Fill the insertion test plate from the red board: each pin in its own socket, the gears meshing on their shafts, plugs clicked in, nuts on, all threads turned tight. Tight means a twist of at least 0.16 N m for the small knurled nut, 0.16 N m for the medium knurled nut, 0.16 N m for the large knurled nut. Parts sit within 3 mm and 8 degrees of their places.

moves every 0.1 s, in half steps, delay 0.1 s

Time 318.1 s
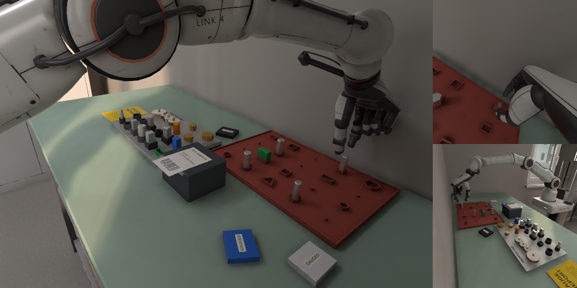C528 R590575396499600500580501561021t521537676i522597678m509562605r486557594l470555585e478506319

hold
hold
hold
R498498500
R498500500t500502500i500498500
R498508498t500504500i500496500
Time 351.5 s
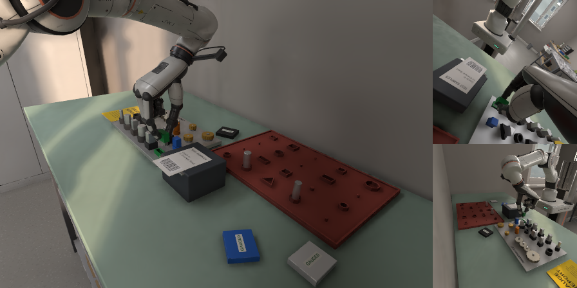C528 R468576410500600499422500438002t521549676i523581677m509565589r486561580l469559572e444497345

R490516497
hold
R498496498502500500500
hold
hold
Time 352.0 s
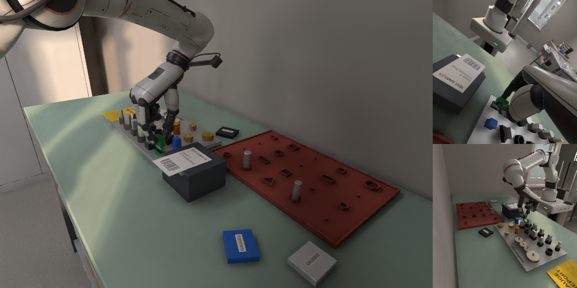C528 R466579410500600500422500438002t521549676i523581677m509565589r486561580l469559572e443496345

hold
R500498496
R500500498500502500500
R500506498500506502500
R500510498502506502500t504523492
R500512498
R500510498
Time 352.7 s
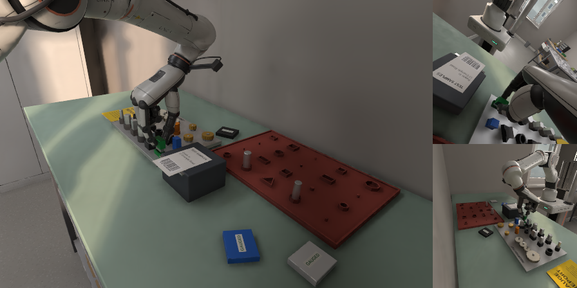C528 R466582410499600500420500440002t522549676i523581677m509565589r486561580l469559572e443496345

R500510498
R500512496
R500516496
R500518498
R500524498
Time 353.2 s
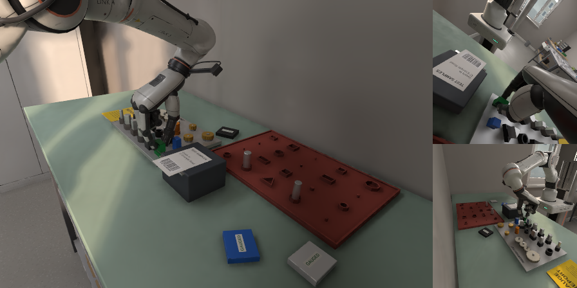C528 R466584411500600501420500440002t522550676i523581677m509565589r486561580l469559572e444497345

R500524496
Rt502522492i504478491
hold
R502516496
hold
R502512496
R502506496
R502500496
R502496496
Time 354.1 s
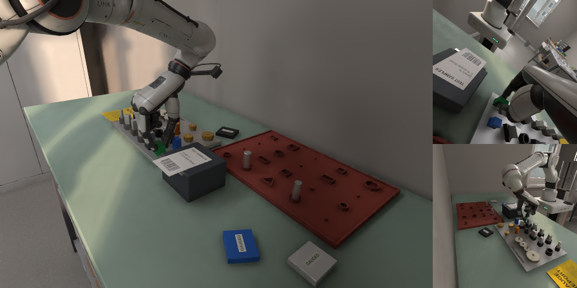C528 R466585411499600501420500440002t522550675i524582677m509565589r486561580l469559572e444498346

R500494496
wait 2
Rt501511497i501488496
Rt501500500i500499500
Rt500499500i500501500
Rt500499500i500501500
Rt500499499i500501499
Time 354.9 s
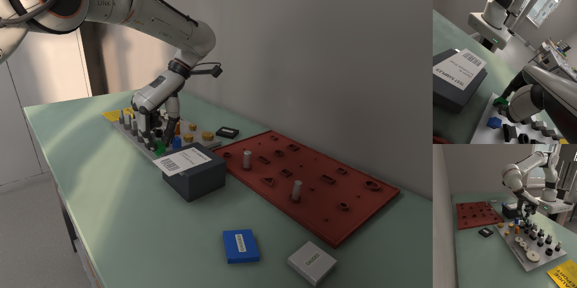C528 R466584411499600501420500440005t522548676i523583678m509565589r486561580l469559572e444497345

Rt500498500i500502500
Rt500495500i499507500m500498506r500499502l501498504
Rt500495501m500500506r500497509l500498504
Ri499505500m500499506r500499507l501497505
Ri499502500m500496507r500499504l501499507
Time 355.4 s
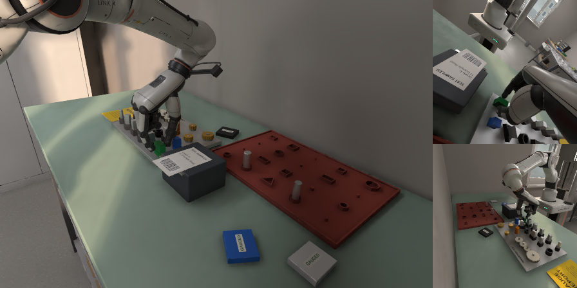C528 R466584411499600501420500440014t522542676i523591678m509563595r486558587l469556577e444497345

Rt500499500m499497507r500500503l501499505
Rm499499505l501500505
Rm500500503r500500503
Rm500501503r500500503l500500502
R500492498l500500501
